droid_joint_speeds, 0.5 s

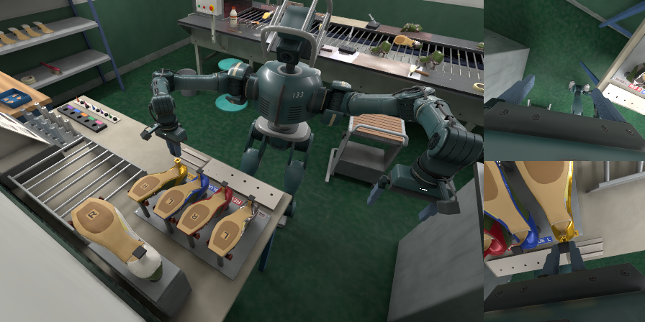R joints 102 59 -85 98 98 -104 51, 458 -313 995, 0 0 -100, -20 -98 0, 19. L joints 133 38 -128 52 121 -103 6, 534 393 1127, 0 0 -100, 0 -100 0, 110. Torso joints 318. Base. Camera 970 127 1620, -65 -22 -72, -35 94 3

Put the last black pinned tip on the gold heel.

[-0.05, 0.01, -0.01, 0.02, -0.03, 0.05, 0.00, 1.00, 0.00, 0.00, 0.00, 0.00, 0.00, 0.00, 0.00, 0.00, 0.000, 0.000, 0.000, 0.000]
